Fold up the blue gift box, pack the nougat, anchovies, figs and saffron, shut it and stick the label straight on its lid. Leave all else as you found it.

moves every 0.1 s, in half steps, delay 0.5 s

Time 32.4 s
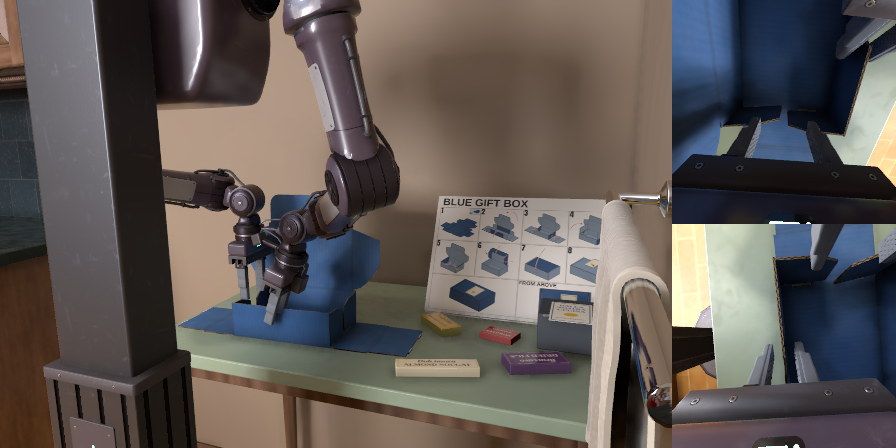C510 R458598530468594514539500592025e504516448 L444591557500600502461502408058e376516512

R568462493487544499500
R578484494483564497500
R581494494480572498500e467504482
R582496496480574498500e460506489
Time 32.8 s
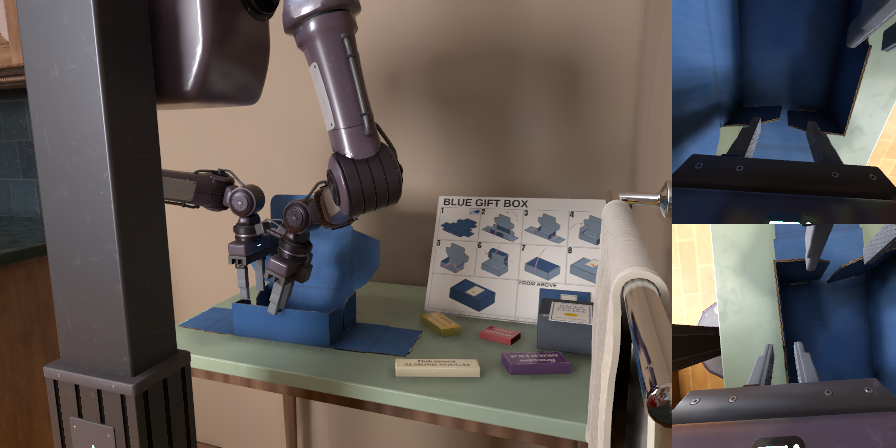C510 R460592529469594514540499592025e505516445 L444591557501600502461502408058e376516512

R581498494480574498500
R579498493480572495500
R581498494480572495500
R581498494480574498500
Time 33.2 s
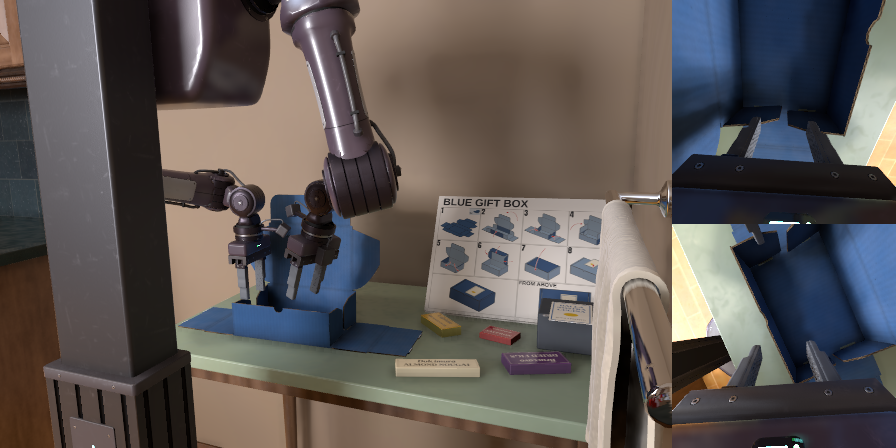C510 R477583526476596516572507569062e503516440 L444591557500600502462502408058e376516512

R578502494480574498500
R575512494482568496500
R571530496487544496500
R565548499494518497500
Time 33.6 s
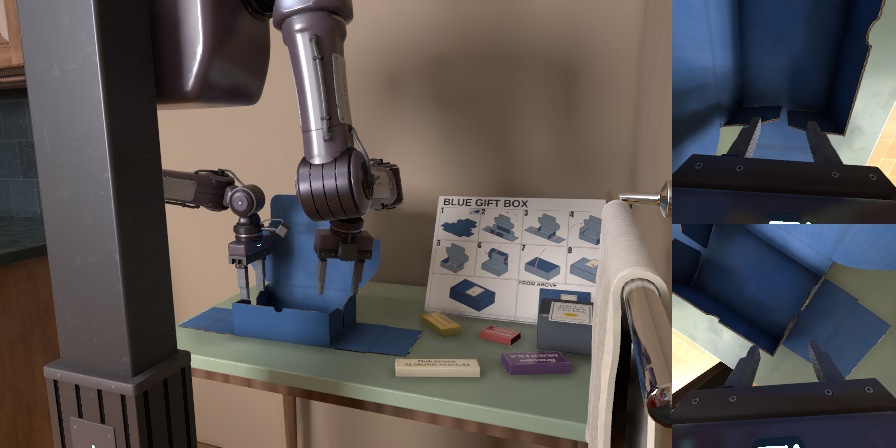C510 R495582524486598512598512519061e495517439 L444591557500600502462502408058e376516512

R557562499
R550566501
R541564501
R534554502
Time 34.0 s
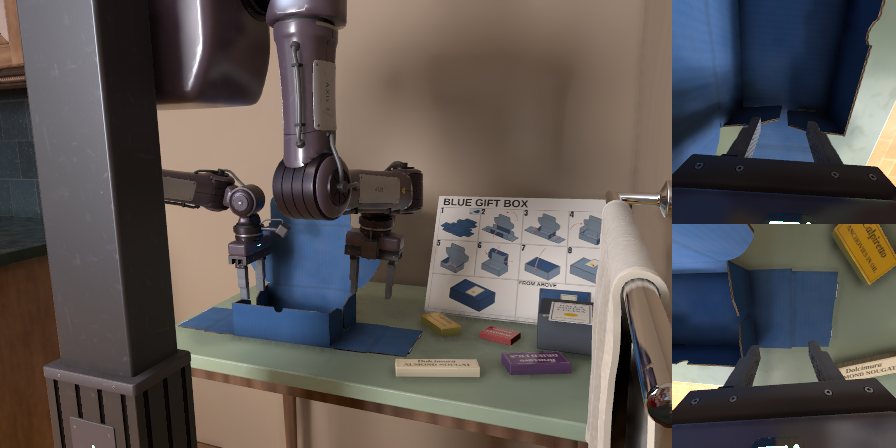C510 R512584522492600504593509466061e487518446 L444591557500600502462502408058e376516512

R518530501
hold
hold
hold
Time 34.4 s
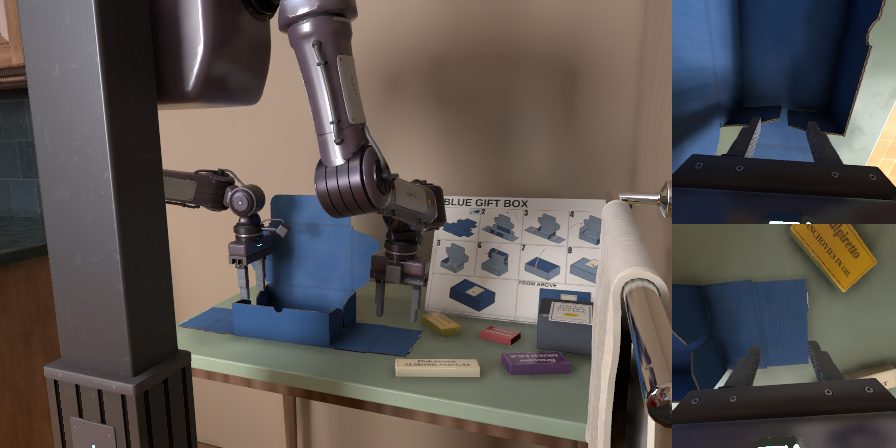C510 R524597522493600503592508462061e501517445 L444591557500600502462502408058e376516512

hold
R499502504
R497502506
R497500506
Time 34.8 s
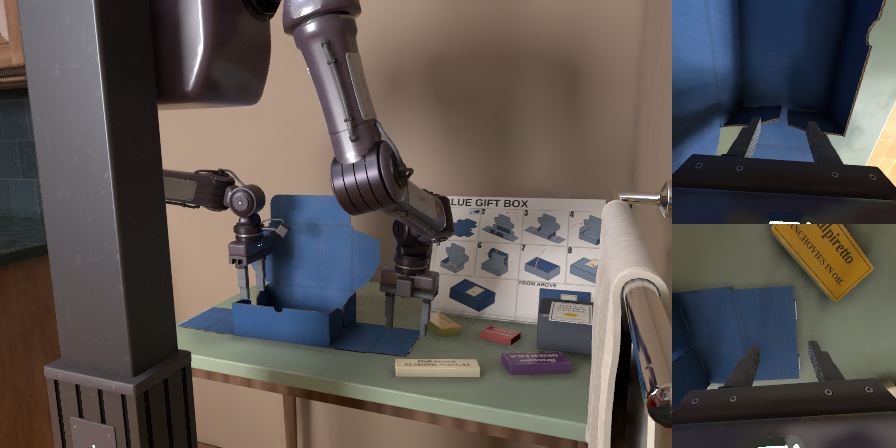C510 R528603522493600503592508462061e506516446 L444591557500600502462502408058e376516512

hold
hold
R499516507
R499532510500498500500
R497530509
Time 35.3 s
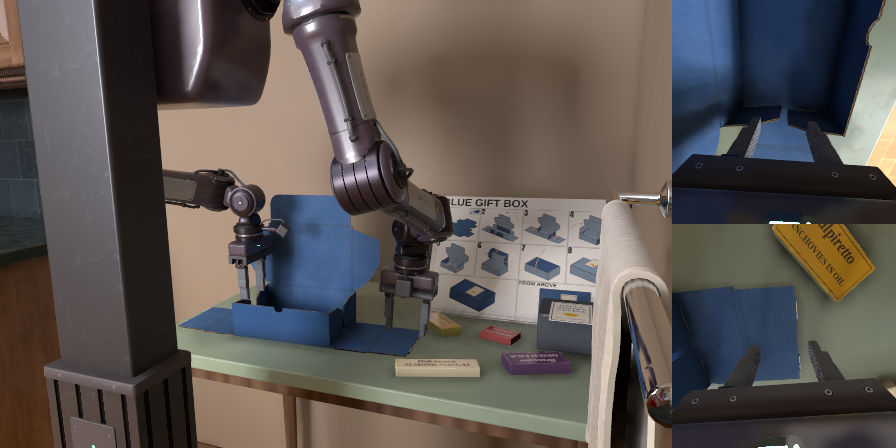C510 R528603522493600503592508462061e506516446 L444591557500600502462502408058e376516512

R494518506
R486508506
R480502509
R479502510
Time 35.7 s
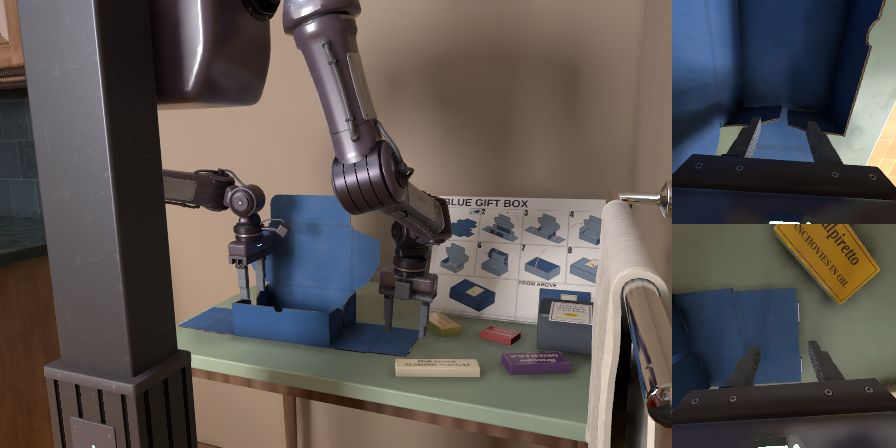C510 R527606523493600503592508462061e507516447 L444591557500600502462502408058e376516512

R483502509
R485500507
R487496507
R487488507
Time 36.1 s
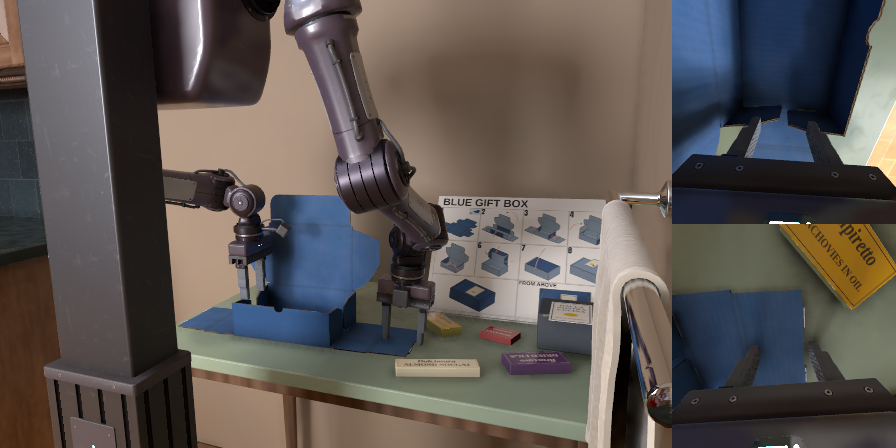C510 R526609524493600503593508463062e508516449 L444591557500600502462502408058e376516512

R489478506
R486470506
R482464507
R476460510503498506500
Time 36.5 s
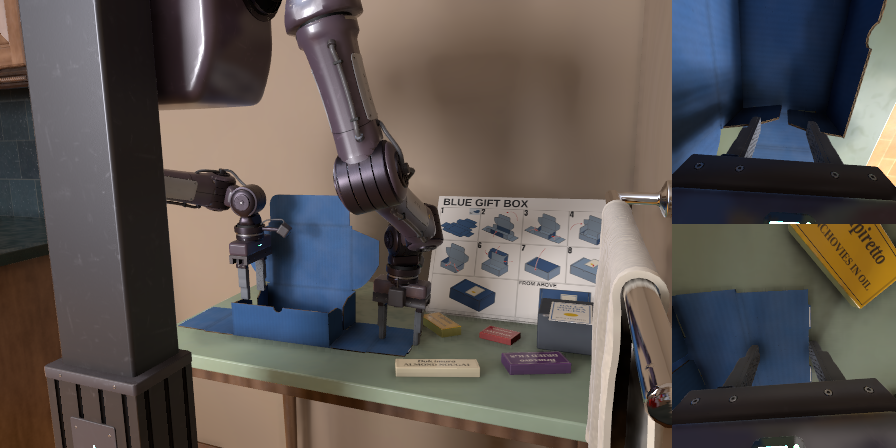C510 R525609524494600503592507462062e507516448 L444591557500600502462502408058e376516512

R469458515503498508500
R462460516504500510500
R459464516504500510460
R455472518503498511460
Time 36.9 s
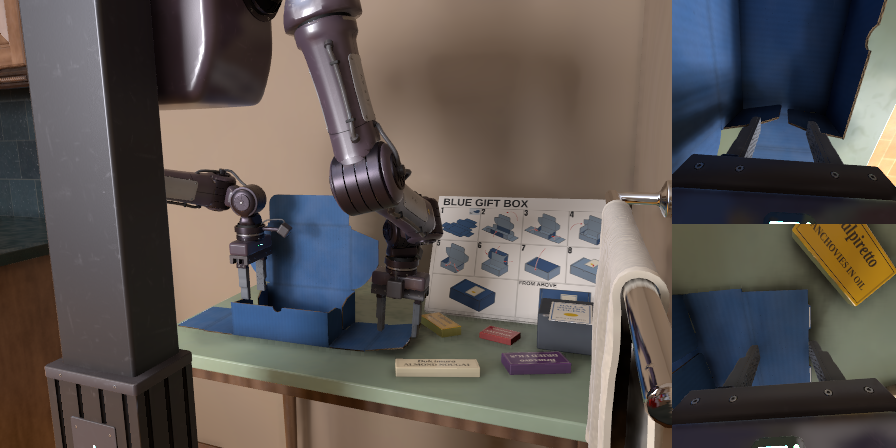C510 R524604525494600503592507462063e506516448 L444591557500600502462501408058e376516512

R452478518503498511460
R448486522506500511500
R454492519506500511500
R489494503512500511470
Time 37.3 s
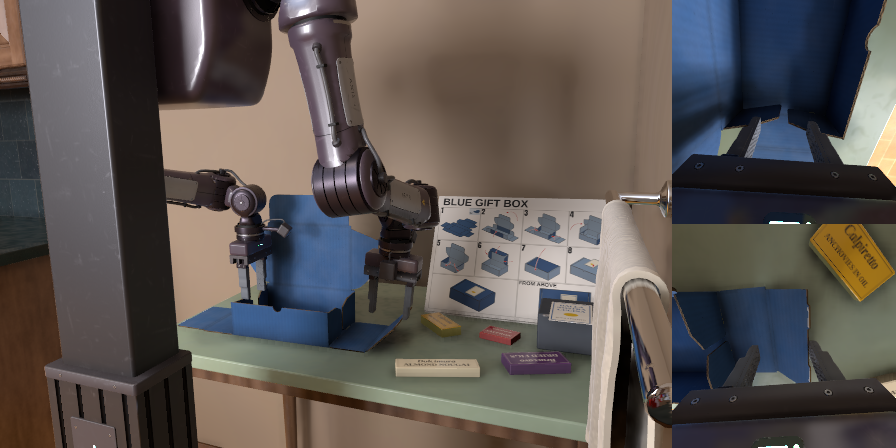C510 R519594527490599505592511463062e499517448 L444591557500600501462501408058e376516512

R532492487517504511500
R563496475524506512500
R577504469527506512500
R583516466526506514500
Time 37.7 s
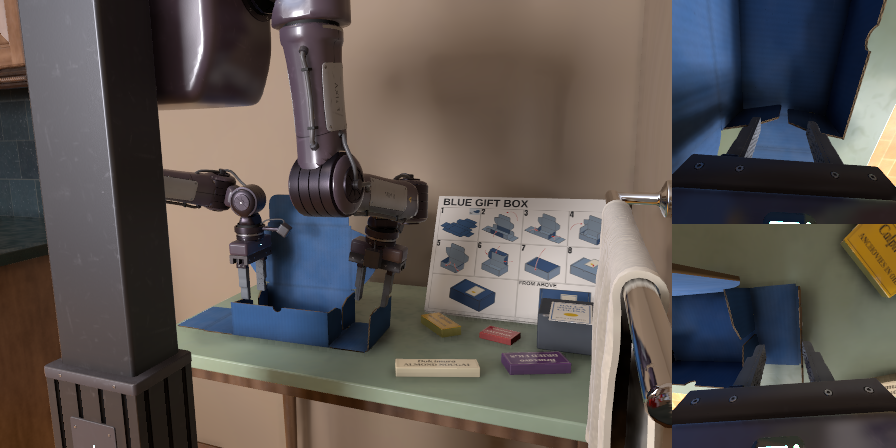C510 R511589530484598507591517463046e491518452 L444591557500600501462501408058e376516512

R580528469524506515500
R570546473520506511500
R553562479516506507500
R521562493
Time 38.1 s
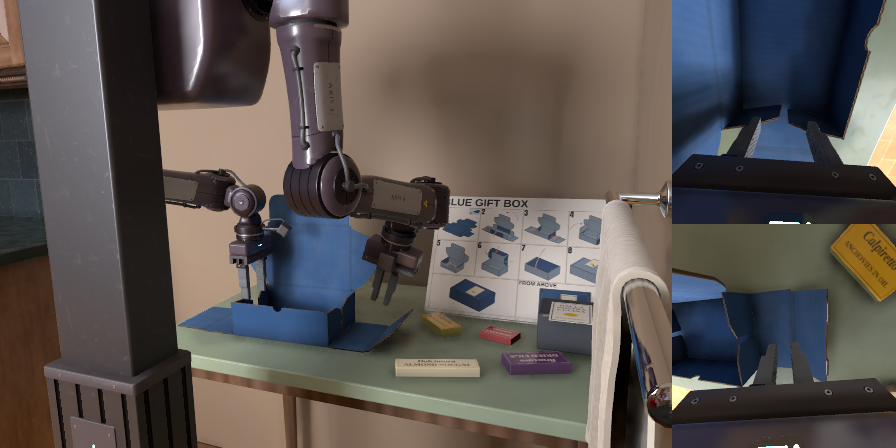C510 R518588527475594522588532465016e490518450 L444591557501600501462501408058e376516512

R490552502501502499540
R465520513499500499540
R448490519500500500540
R440472525500500500540
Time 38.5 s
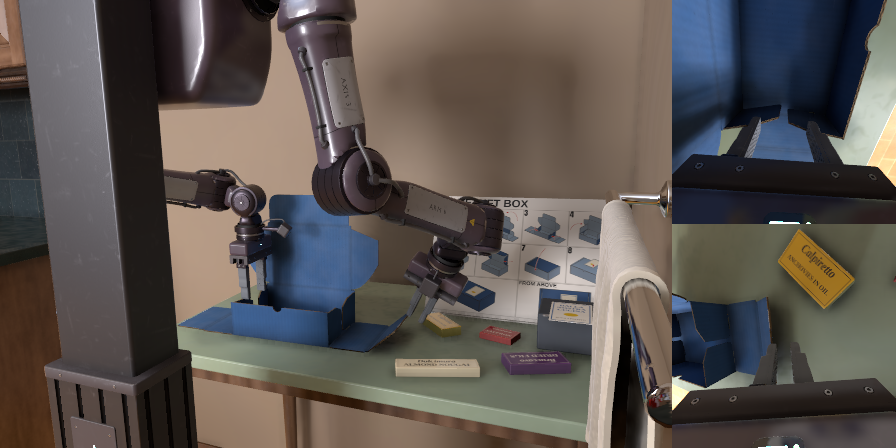C510 R534597521467586539583546467016e500517447 L444591557500600501462501408058e376516512

R433466527499500499535
R433460529
R430458530503502500500
R430464532506502500500
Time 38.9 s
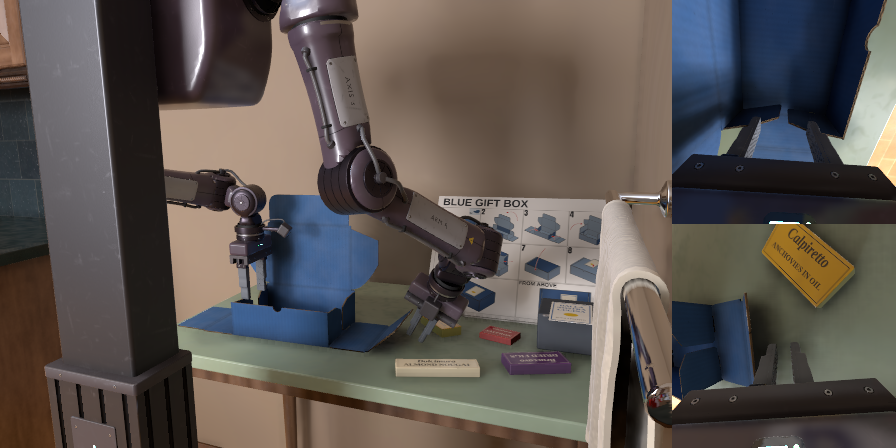C510 R532604522467585541582547468020e502517448 L444591557500600501462501408058e376516512

R427476535507502498500e440496493
R426486540506504497500 L493518499
R426494542507506496500 L493514496
R434498537508506497500 L494508494
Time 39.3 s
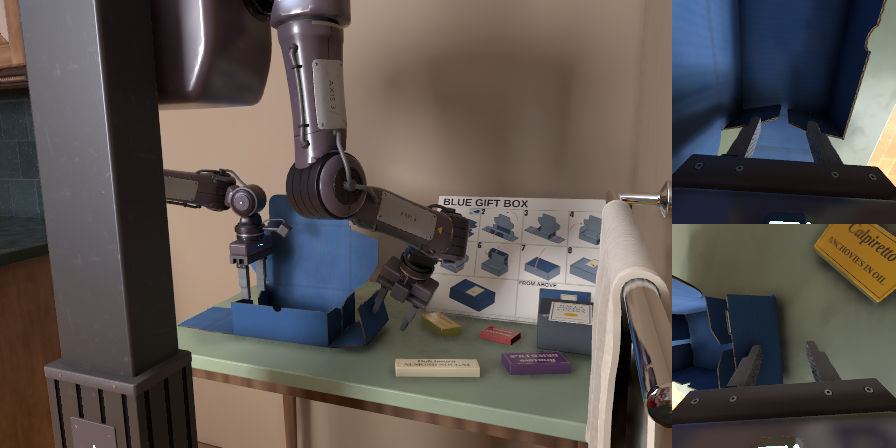C510 R518597527468585541582547467062e491518445 L444591557500600501462501408058e376516512

R447502529506504494496 L494506494
R468512519500502480500
R489522512497504466487 L496506496
R499528507494504461500
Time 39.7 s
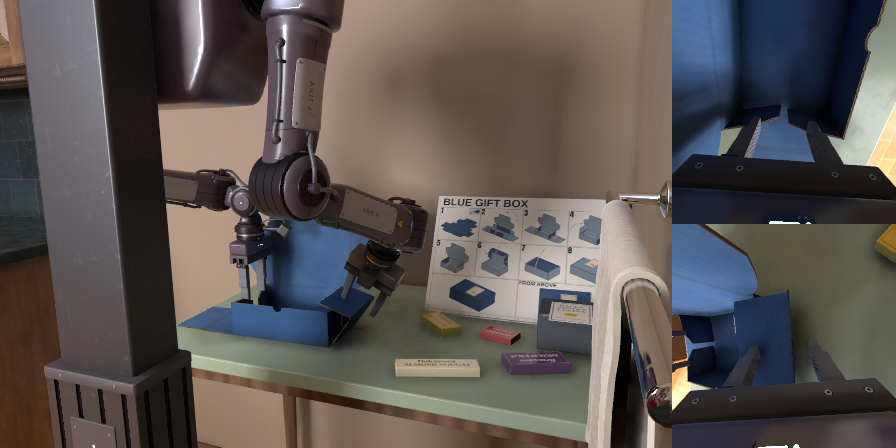C510 R502592535470584546582547467062e479517443 L444591557500600501462501408059e376516512

R501530504492502459475
R504532504494502458500 L499506496
R506532506494500458490
R513530501489500459490
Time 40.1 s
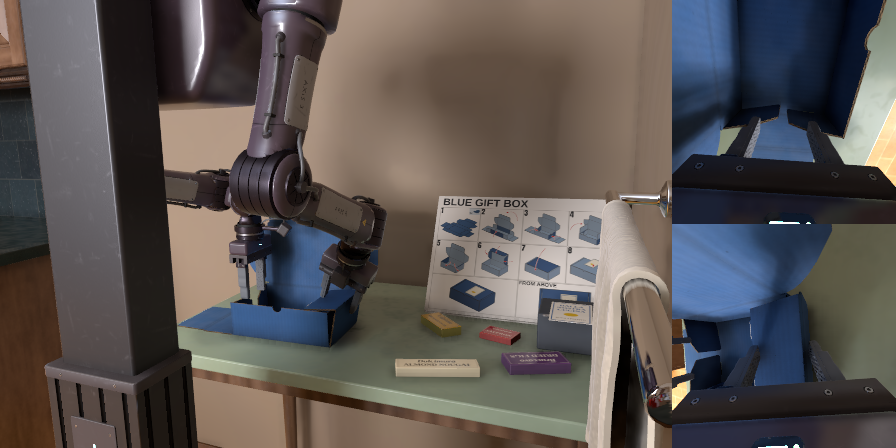C510 R493593541480585548586539466062e473516438 L444591557500600500462500407060e377516511

R516524498489500462478
R520520494493500476500
R514518494
R514516494
